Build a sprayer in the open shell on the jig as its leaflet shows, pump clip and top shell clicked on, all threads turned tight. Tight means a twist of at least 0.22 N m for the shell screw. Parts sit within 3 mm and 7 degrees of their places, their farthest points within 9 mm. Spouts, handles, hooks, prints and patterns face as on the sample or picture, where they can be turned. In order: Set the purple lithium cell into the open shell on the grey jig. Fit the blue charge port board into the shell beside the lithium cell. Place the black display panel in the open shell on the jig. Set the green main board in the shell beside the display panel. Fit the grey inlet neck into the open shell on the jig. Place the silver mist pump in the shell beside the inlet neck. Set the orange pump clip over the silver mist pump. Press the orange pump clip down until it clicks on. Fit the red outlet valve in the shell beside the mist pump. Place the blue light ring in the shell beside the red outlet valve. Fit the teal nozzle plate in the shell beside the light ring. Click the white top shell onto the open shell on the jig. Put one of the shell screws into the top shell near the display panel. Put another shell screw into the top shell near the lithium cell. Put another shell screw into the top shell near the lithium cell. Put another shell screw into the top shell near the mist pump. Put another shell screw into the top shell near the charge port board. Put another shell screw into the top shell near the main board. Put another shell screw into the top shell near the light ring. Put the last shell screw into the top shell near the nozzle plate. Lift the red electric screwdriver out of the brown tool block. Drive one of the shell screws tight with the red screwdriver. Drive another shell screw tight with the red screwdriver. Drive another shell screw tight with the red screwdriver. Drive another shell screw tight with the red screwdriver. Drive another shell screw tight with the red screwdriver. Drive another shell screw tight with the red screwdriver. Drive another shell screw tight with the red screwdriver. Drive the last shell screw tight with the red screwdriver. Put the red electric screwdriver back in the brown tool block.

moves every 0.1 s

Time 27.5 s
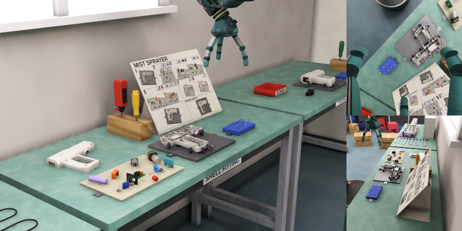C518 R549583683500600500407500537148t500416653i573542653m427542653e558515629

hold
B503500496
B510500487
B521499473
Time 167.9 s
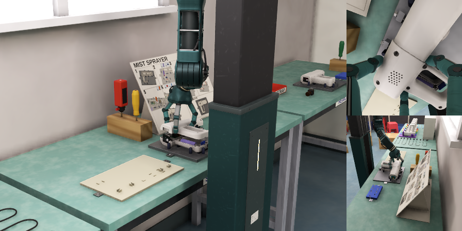C518 R508647682493599492579501439089t500447652i545526652m453527653e517579611

Ri471485493m529486494
R500501499i471485493m529486494
R500501501i471485493m529486494
R501501502i471485493m529486494
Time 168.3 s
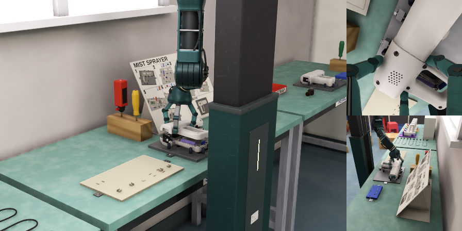C518 R508648681493599492579501439089t500447652i545526652m453527653e517579611

R501501502i471485493m529486494
Ri471485493m529486494
R500501501i471485493m529486494
R501501500i471485493m529486494
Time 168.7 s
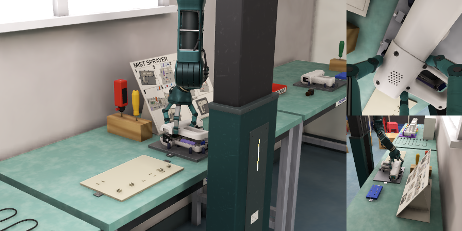C518 R508648682493599492579501439089t500447652i545526652m453527653e517579611

R501501499i471485493m529486494
Ri471485493m530486494
R499501499499499500500i471485493m530486494
R499501499499498500500i471485493m530486494
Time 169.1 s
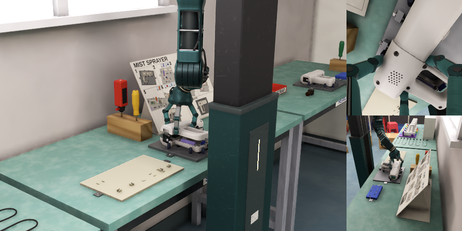C518 R508649682493599492579501439089t500447652i545526652m453527653e517579611

R499501499500499500500i471485493m530487494
R499501499500501500500i471485493m530487494
R498501500500503501500i471486493m530487494
R498501501500503501500i471486493m530487494
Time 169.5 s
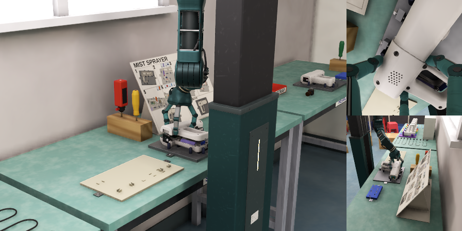C518 R507649681493599492579501438089t500447652i545526652m453527653e517579611

R499501501500502500500i471486493m530487494
R500501500i471486493m530487494
R501502499501499499500i471486493m530487494
R501503499502498499500i471486493m530487494
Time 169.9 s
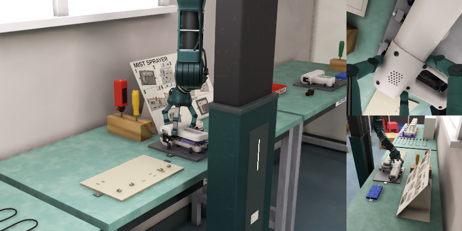C518 R507650682493599493578501437089t500447652i545526652m453527653e517579611

Ri471486493m530487494
R500501500i471486493m530487494
R500500500500500499500i471486493m530487494
Ri471486493m530487494
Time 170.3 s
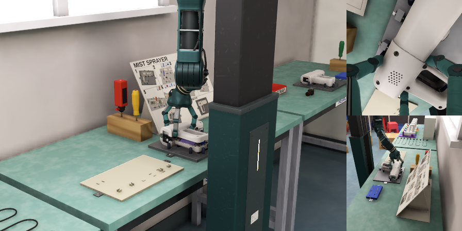C518 R508650681494600494579501438089t500447652i545526652m453527653e517579610

Ri471486493m530487494
Ri471486493m530487494
R500501500501499500500i471486493m530487494
R501502500502499499500i471486493m530487494
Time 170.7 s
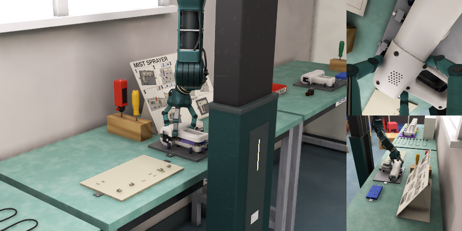C518 R508650681494600494579501439089t500447652i545526652m453527653e517579610

R500502499i471486493m530487494
R499502500501501499500i471486493m530487494
R498502501501502499500i471486493m530487494
R499501501501502499500i471486493m530487494
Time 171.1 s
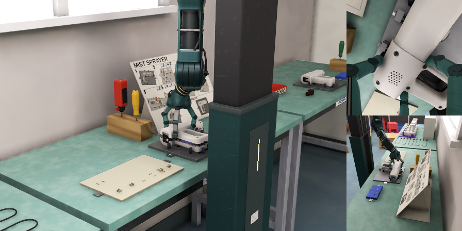C518 R507651681496600496579501438089t500447652i545526652m453527653e517579609

R500501499501501499500i471486493m530487494
R501501499501499499500i471486493m530487494
R501501499501498499500i471486493m530487494
R501501499501498499500i471486493m530487494
